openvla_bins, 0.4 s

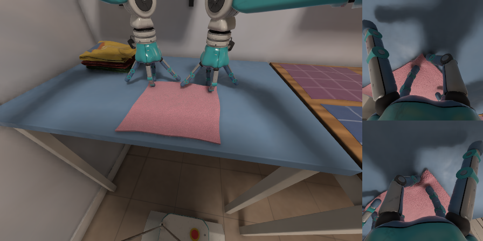R 97 -120 420, 0 69 73, 4 73 -68, 20, tips 0 -16 123, 94 0 111, 0 18 122, -92 0 112. L -101 -145 444, 1 69 72, -4 -72 69, 23, tips 0 18 123, 94 0 111, 0 -18 122, -92 0 112. Base. Head 9 46. Camera 1031, 0 -70 -72

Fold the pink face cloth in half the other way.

128 132 126 128 128 128 18 128 133 128 128 128 128 128 124 128 128 128 128 128 131 125 128 128 128 25 128 124 128 128 128 128 128 131 128 128 128 128 128 128 128 128 128
